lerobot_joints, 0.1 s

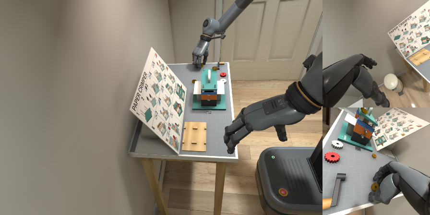R joints 61 66 -114 61 8 35 68, 589 -380 818, 1 2 -100, 63 78 2, 34, tips 17 21 124, 26 72 125, 6 73 125, -13 40 67. L joints -26 87 38 105 -92 67 -172, 478 427 1159, 0 0 -100, -100 -1 0, 96, tips 17 13 122, 29 -106 123, 6 -107 125, -18 -107 121. Torso joints 729. Base. Camera 604 778 1609, 17 -70 -69, -99 -10 -14
{"right_j1.pos": 60.5, "right_j2.pos": 65.6, "right_j3.pos": -114.5, "right_j4.pos": 60.6, "right_j5.pos": 7.7, "right_j6.pos": 35.2, "right_j7.pos": 67.7, "right_grip.pos": 36, "right_thumb_x.pos": 16.8, "right_thumb_y.pos": 21.4, "right_thumb_z.pos": 124.0, "right_index_x.pos": 25.8, "right_index_y.pos": 72.2, "right_index_z.pos": 124.5, "right_middle_x.pos": 5.6, "right_middle_y.pos": 72.5, "right_middle_z.pos": 124.7, "right_ring_x.pos": -13.1, "right_ring_y.pos": 40.5, "right_ring_z.pos": 66.6, "left_j1.pos": -25.8, "left_j2.pos": 87.5, "left_j3.pos": 38.2, "left_j4.pos": 104.8, "left_j5.pos": -91.7, "left_j6.pos": 66.8, "left_j7.pos": -172.2, "left_grip.pos": 100, "left_thumb_x.pos": 16.9, "left_thumb_y.pos": 12.7, "left_thumb_z.pos": 122.0, "left_index_x.pos": 29.1, "left_index_y.pos": -106.0, "left_index_z.pos": 123.5, "left_middle_x.pos": 5.6, "left_middle_y.pos": -106.9, "left_middle_z.pos": 124.6, "left_ring_x.pos": -18.0, "left_ring_y.pos": -107.0, "left_ring_z.pos": 121.0, "t1.pos": 729.1, "forward.pos": 0.0, "left.pos": 0.0, "turn_left.pos": 0.0}

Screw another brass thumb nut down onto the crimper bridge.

{"right_j1.pos": 60.6, "right_j2.pos": 65.7, "right_j3.pos": -114.5, "right_j4.pos": 60.8, "right_j5.pos": 7.7, "right_j6.pos": 35.0, "right_j7.pos": 67.7, "right_grip.pos": 34, "right_thumb_x.pos": 16.8, "right_thumb_y.pos": 24.5, "right_thumb_z.pos": 124.0, "right_index_x.pos": 25.9, "right_index_y.pos": 69.7, "right_index_z.pos": 124.5, "right_middle_x.pos": 5.6, "right_middle_y.pos": 70.0, "right_middle_z.pos": 124.8, "right_ring_x.pos": -13.2, "right_ring_y.pos": 40.6, "right_ring_z.pos": 66.1, "left_j1.pos": -25.8, "left_j2.pos": 87.4, "left_j3.pos": 38.2, "left_j4.pos": 104.8, "left_j5.pos": -91.7, "left_j6.pos": 66.8, "left_j7.pos": -172.2, "left_grip.pos": 100, "left_thumb_x.pos": 16.8, "left_thumb_y.pos": 12.7, "left_thumb_z.pos": 122.0, "left_index_x.pos": 29.1, "left_index_y.pos": -106.0, "left_index_z.pos": 123.5, "left_middle_x.pos": 5.6, "left_middle_y.pos": -106.9, "left_middle_z.pos": 124.6, "left_ring_x.pos": -18.0, "left_ring_y.pos": -107.0, "left_ring_z.pos": 121.0, "t1.pos": 729.1, "forward.pos": -0.1, "left.pos": 0.0, "turn_left.pos": 0.0}
